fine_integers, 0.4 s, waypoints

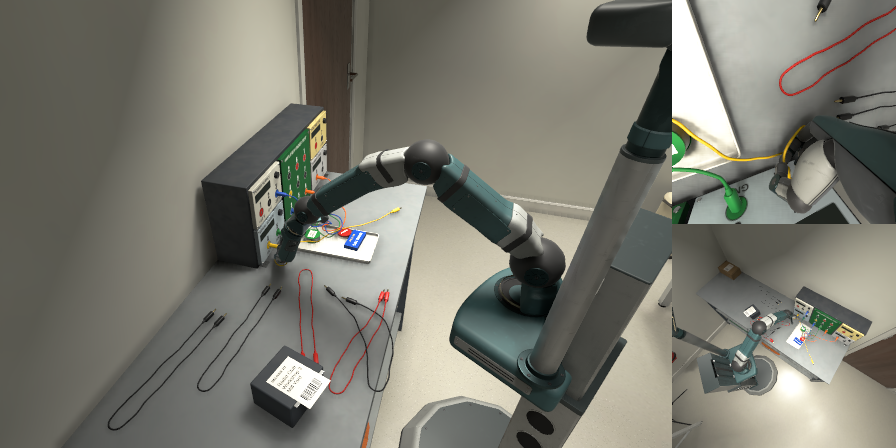R 710 257 43, 85 -14 -50, -36 54 -76, 0, tips 19 37 105, 19 51 107, 7 44 67. Base. Camera -149 820 857, 59 -56 -58, -68 -73 0
71046,25724,4300,-9702,19566,-7318,0,1874,3702,10516,1938,5061,10672,654,4367,6730,0,0,0

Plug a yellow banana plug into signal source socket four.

72269,26487,4386,-9673,19515,-7319,21,1950,4796,10027,2152,4113,10130,652,4366,6471,-9,0,-5
